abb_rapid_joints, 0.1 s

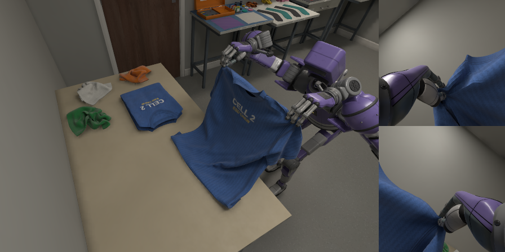R joints 151 51 -67 109 -131 77 -125, 614 -189 1183, 71 1 -70, 70 0 71, 0, tips 16 47 121, 19 58 126, 3 54 124, -13 50 122. L joints 149 51 -64 110 48 -79 54, 612 194 1183, 71 1 -70, -70 0 -71, 0, tips 16 -47 121, 24 -58 126, 4 -54 124, -13 -49 121. Torso joints 220. Base. Camera 1176 479 1697, -34 -59 -73, -88 48 2
T_ROB_R: MoveAbsJ [151.5,51.4,-67.1,109.1,-131.0,76.8,-124.9], vmax, fine, tool0;
T_ROB_R: g_MoveTo 0.0;
T_ROB_R: Set_thumb [15.9,47.0,121.3];
T_ROB_R: Set_index [19.1,58.4,125.7];
T_ROB_R: Set_middle [3.4,54.2,124.3];
T_ROB_R: Set_ring [-12.8,50.1,121.7];
T_ROB_L: MoveAbsJ [149.3,51.2,-64.1,109.6,47.6,-78.7,54.0], vmax, fine, tool0;
T_ROB_L: g_MoveTo 0.0;
T_ROB_L: Set_thumb [16.4,-47.1,121.2];
T_ROB_L: Set_index [24.0,-58.1,126.1];
T_ROB_L: Set_middle [4.1,-53.9,124.3];
T_ROB_L: Set_ring [-12.9,-49.2,121.2];
Set_torso [219.9];
Set_base [0.0,0.0,0.0];

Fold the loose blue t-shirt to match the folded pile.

T_ROB_R: MoveAbsJ [151.6,51.5,-67.0,109.2,-131.0,76.9,-124.9], vmax, fine, tool0;
T_ROB_R: Set_thumb [19.9,75.0,104.2];
T_ROB_R: Set_index [19.9,33.6,114.5];
T_ROB_R: Set_middle [4.5,44.7,119.3];
T_ROB_R: Set_ring [-12.0,50.4,121.7];
T_ROB_L: MoveAbsJ [149.5,51.2,-64.0,109.7,47.7,-78.9,54.0], vmax, fine, tool0;
T_ROB_L: Set_thumb [20.4,-75.2,104.3];
T_ROB_L: Set_index [19.0,-33.2,114.1];
T_ROB_L: Set_middle [4.9,-44.6,119.6];
T_ROB_L: Set_ring [-12.9,-49.1,121.2];
Set_base [-47.0,0.0,0.0];
